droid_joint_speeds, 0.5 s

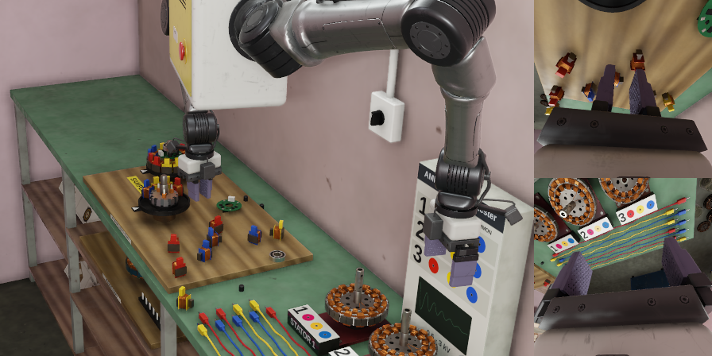R joints -43 121 -12 126 72 -30 56, 301 -447 1135, 0 0 -100, 0 -100 0, 94. L joints -13 68 -80 124 -5 -56 20, 9 319 929, 0 0 -100, 93 35 0, 22. Torso joints 620. Base. Camera -350 -1648 1893, 24 88 -42, 97 -24 4

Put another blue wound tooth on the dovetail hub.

[0.00, 0.00, 0.01, 0.00, 0.00, 0.00, 0.00, 0.00, 0.15, -0.41, -0.07, -0.17, 0.08, -0.24, -0.44, 0.76, 0.000, 0.000, 0.000, 0.000]
